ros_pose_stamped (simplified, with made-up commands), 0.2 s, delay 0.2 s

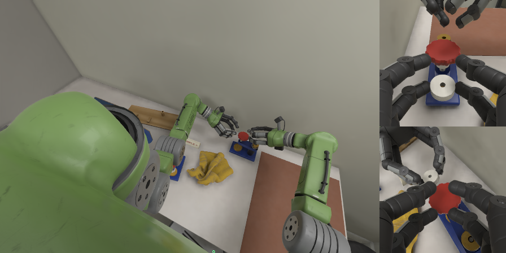R 594 70 1047, 9 80 -60, 93 -29 -24, 13, tips 18 -14 146, 18 14 147, -18 14 146, -18 -14 146. L 581 158 1009, 20 -89 -40, -98 -22 0, 27, tips 18 21 147, 18 -21 147, -18 -21 147, -18 22 147. Base. Head 39 53. Camera 93 49 1644, 47 38 -80, 63 -78 0
right_pose: {position: {x: 0.5944, y: 0.0702, z: 1.0466}, orientation: {x: -0.750, y: -0.487, z: -0.284, w: 0.346}}
right_gripper: {position: 0.0126}
right_thumb: {thumb_x: 0.0181, thumb_y: -0.0141, thumb_z: 0.1461}
right_index: {index_x: 0.0184, index_y: 0.0144, index_z: 0.1466}
right_middle: {middle_x: -0.0184, middle_y: 0.0141, middle_z: 0.1464}
right_ring: {ring_x: -0.0184, ring_y: -0.0143, ring_z: 0.1464}
left_pose: {position: {x: 0.5812, y: 0.1581, z: 1.0091}, orientation: {x: 0.653, y: -0.523, z: 0.428, w: 0.342}}
left_gripper: {position: 0.0265}
left_thumb: {thumb_x: 0.0185, thumb_y: 0.0215, thumb_z: 0.1467}
left_index: {index_x: 0.0184, index_y: -0.0211, index_z: 0.1466}
left_middle: {middle_x: -0.0184, middle_y: -0.0214, middle_z: 0.1466}
left_ring: {ring_x: -0.0184, ring_y: 0.0220, ring_z: 0.1465}
base: {forward: 0.0000, left: 0.0000, turn_left: 0.000}
head: {pan: 0.681, tilt: 0.924}

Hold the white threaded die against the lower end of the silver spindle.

right_pose: {position: {x: 0.5941, y: 0.0916, z: 1.0456}, orientation: {x: -0.741, y: -0.493, z: -0.280, w: 0.360}}
right_gripper: {position: 0.0128}
right_thumb: {thumb_x: 0.0181, thumb_y: -0.0143, thumb_z: 0.1462}
right_index: {index_x: 0.0184, index_y: 0.0148, index_z: 0.1467}
right_middle: {middle_x: -0.0184, middle_y: 0.0144, middle_z: 0.1465}
right_ring: {ring_x: -0.0184, ring_y: -0.0147, ring_z: 0.1465}
left_pose: {position: {x: 0.5804, y: 0.1586, z: 0.9524}, orientation: {x: 0.656, y: -0.523, z: 0.427, w: 0.338}}
left_gripper: {position: 0.0268}
left_thumb: {thumb_x: 0.0185, thumb_y: 0.0210, thumb_z: 0.1465}
left_index: {index_x: 0.0184, index_y: -0.0210, index_z: 0.1467}
left_middle: {middle_x: -0.0184, middle_y: -0.0101, middle_z: 0.1433}
left_ring: {ring_x: -0.0184, ring_y: 0.0109, ring_z: 0.1430}
base: {forward: 0.0000, left: 0.0002, turn_left: 0.000}
